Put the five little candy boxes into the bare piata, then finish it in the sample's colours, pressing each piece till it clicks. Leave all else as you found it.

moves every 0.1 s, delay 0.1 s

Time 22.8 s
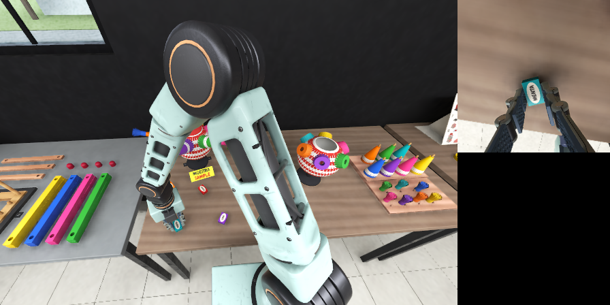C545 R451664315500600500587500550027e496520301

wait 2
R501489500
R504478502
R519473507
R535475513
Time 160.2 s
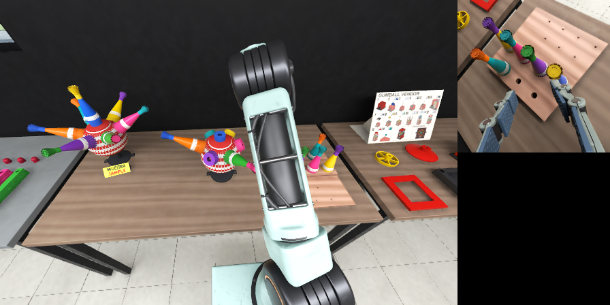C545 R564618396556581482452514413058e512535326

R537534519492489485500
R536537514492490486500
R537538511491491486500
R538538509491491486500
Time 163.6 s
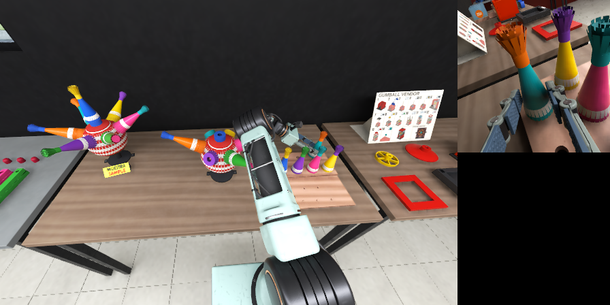C545 R607644403587546483484495401043e516568345

R480452496490492507500
R475454494488490508500
R470456493487489509500
R467458492487490509500
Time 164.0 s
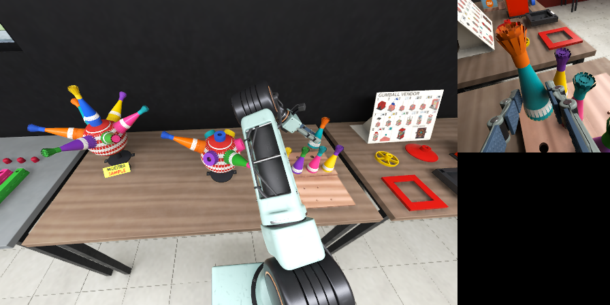C545 R597624401583555488501477403043e515546335

R465460492488489509500
R464463491488489508500
R461463491488488508500
R461466491489488508500
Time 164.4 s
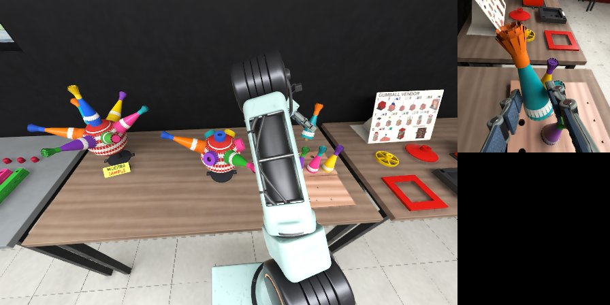C545 R583608398578562492519463409043e513530323

R460467491489488508500
R460469491489488508500
R457471492490486508500
R457474491491486507500
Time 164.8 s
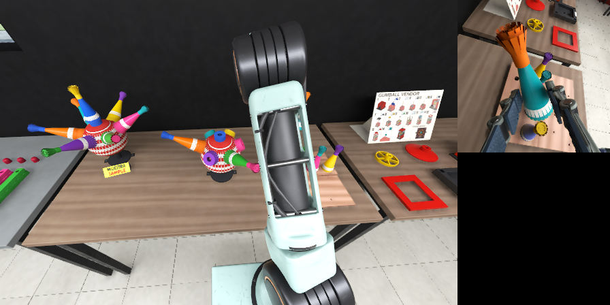C545 R562593393570572497545453424043e514520311

R454478493490486507500
R451483496490486507500
R449492500491486506500
R448498504492485506500
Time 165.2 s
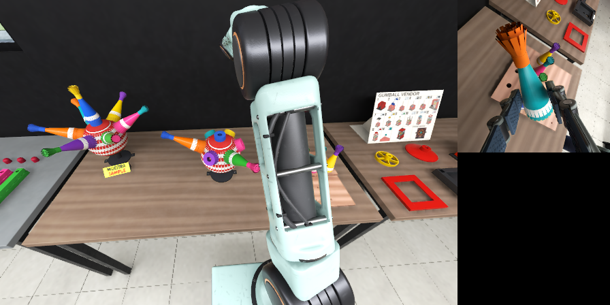C545 R544585391563578501563449441043e512517305

R449505508492484506500
R450508512493484506500
R450511514493484506500
R451513516493483506500
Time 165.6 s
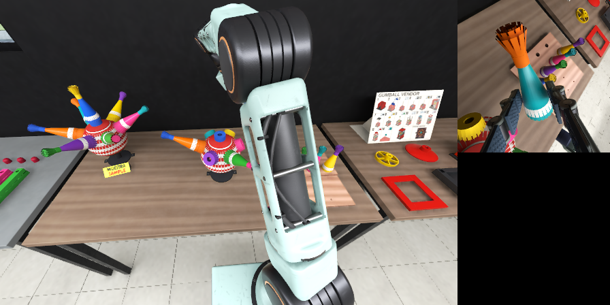C545 R521587395555583506579450464043e507521309

R451515517494483505500
R452515517495483505500
R451516518495482505500
R452517518496482505500
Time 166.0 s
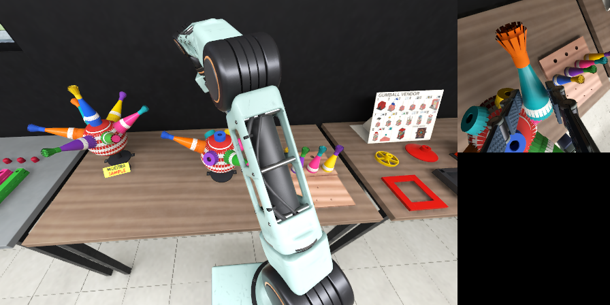C545 R500593403546588511589455491043e501529316

R453518518496482504500
R453518517497482504500
R454520516497483504500
R458521513498484504500
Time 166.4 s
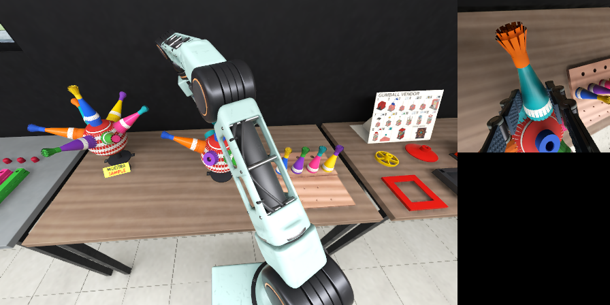C545 R479601411537591516590460519043e494541323

R470519507499487503500
R484514500499491502500
R494507498500495501500
hold
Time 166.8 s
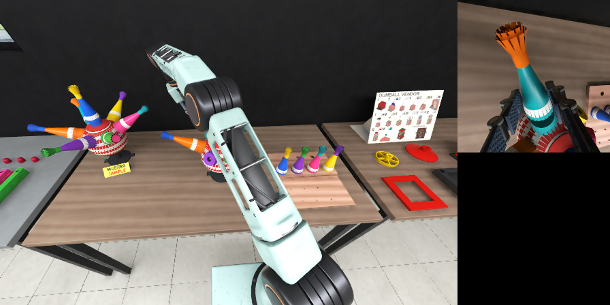C545 R468609413531593520586464535043e492543324

R500500499
hold
hold
R505503496
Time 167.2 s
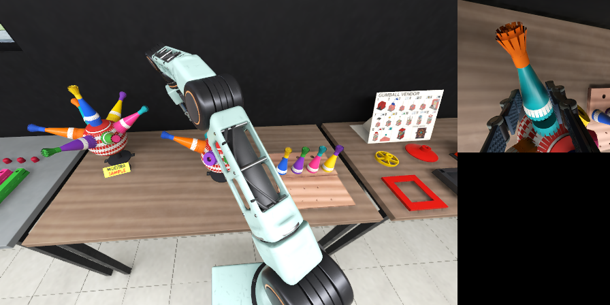C545 R467609413530593520586464535043e492543324

R509506492500501501497
R509505491
R507505491
R506506491
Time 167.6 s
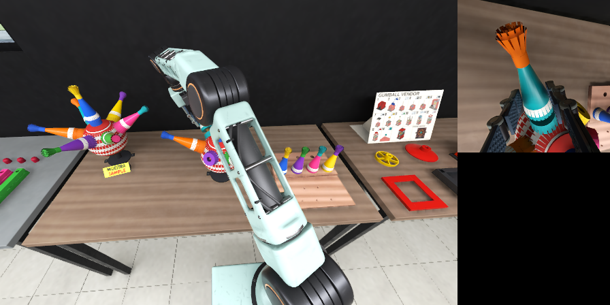C545 R471611409530593520587465535043e495536320

R507506490
R507506490
R506505491
R507506491498501499500
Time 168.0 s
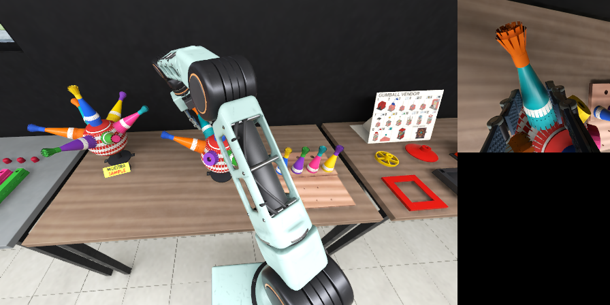C545 R473613406529593522587465535043e497532317

R506506492
R506506492
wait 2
R503504496
R501501499496502498515
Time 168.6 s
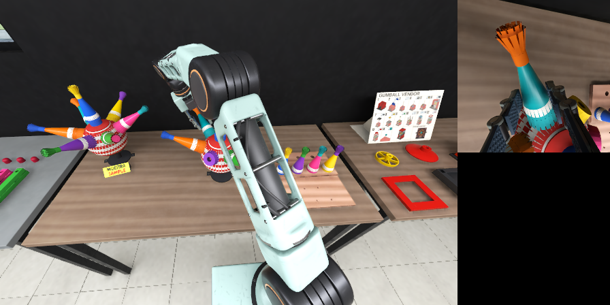C545 R473613406529593523587465535043e497532317

R501501499497501499500
R500500501
hold
R499498500
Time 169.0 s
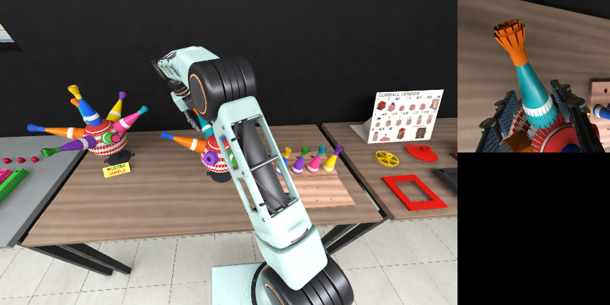C545 R473613406530593520587465535058e496534319

R496489498
R495479496
R506471492501500501500
R521467489502500502500
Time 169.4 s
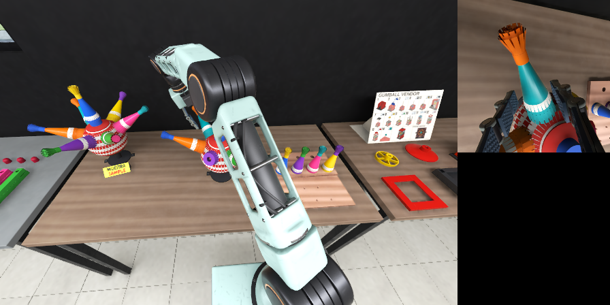C545 R472607405530593520587465535058e498531316

R538473489502500502500
R548483489502500503500
R552491490502500503500
R554493489502500503500
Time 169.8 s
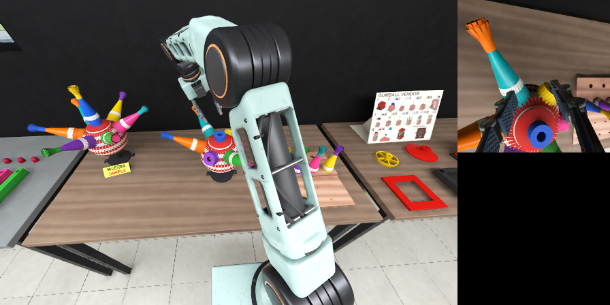C545 R492597400525594524588468534058e510517305

R553498489502500503500
R553500489502500503500
R554502488502500503500
R553504487502500503500
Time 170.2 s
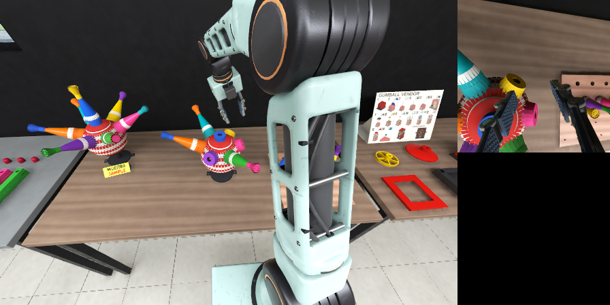C545 R515597394520594527590471533058e522509293

R551507487502500503500
R552508487503500503500
R553510486503500504500
R551510485503500504500
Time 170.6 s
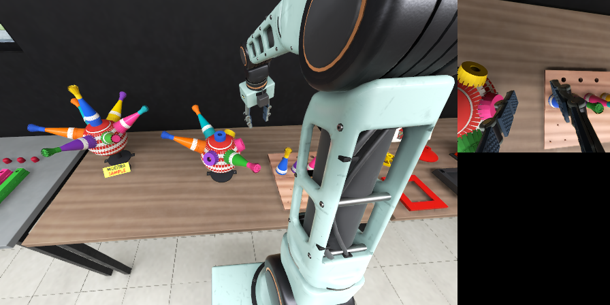C545 R535600389516594531591474532058e530505284

R551511485503500504500
R550512484503499504500
R550513483503499504500
R549513482503500504500
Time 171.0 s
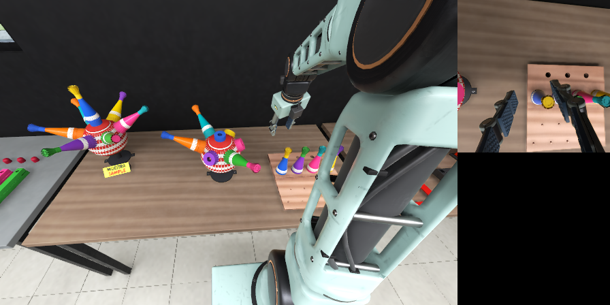C545 R557605382509593536592479532058e535504279

R551514481504500504500
R550514481504499505500
R549515480504499505500
R548516481504499505500
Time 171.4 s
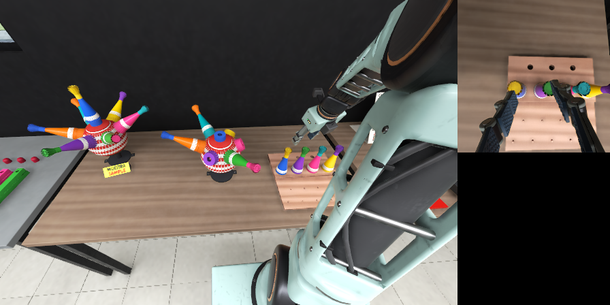C545 R579611373501591542594485531058e541505279

R547520482504499505500
R545524485504499506500
R539532492505500506500
R531539500505500506500
